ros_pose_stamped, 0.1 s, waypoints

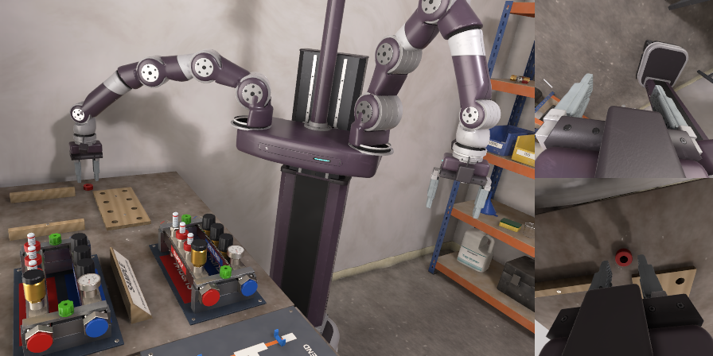R 232 -694 43, 0 0 -100, -77 63 0, 44. L 241 415 227, 0 0 -100, 0 -100 0, 94. Base. Camera 1235 276 600, -88 -30 -36, -35 93 10
right_pose: {position: {x: 0.2325, y: -0.6939, z: 0.0429}, orientation: {x: -0.429, y: 0.903, z: 0.000, w: 0.001}}
right_gripper: {position: 0.0435}
left_pose: {position: {x: 0.2412, y: 0.4154, z: 0.2270}, orientation: {x: 1.000, y: 0.000, z: 0.000, w: 0.001}}
left_gripper: {position: 0.0940}
base: {forward: 0.0000, left: 0.0000, turn_left: 0.000}

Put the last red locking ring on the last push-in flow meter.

right_pose: {position: {x: 0.2328, y: -0.6948, z: 0.0153}, orientation: {x: -0.429, y: 0.903, z: -0.003, w: 0.002}}
left_pose: {position: {x: 0.2415, y: 0.4158, z: 0.2268}, orientation: {x: 1.000, y: 0.000, z: 0.000, w: 0.000}}
base: {forward: -0.0003, left: 0.0006, turn_left: 0.001}
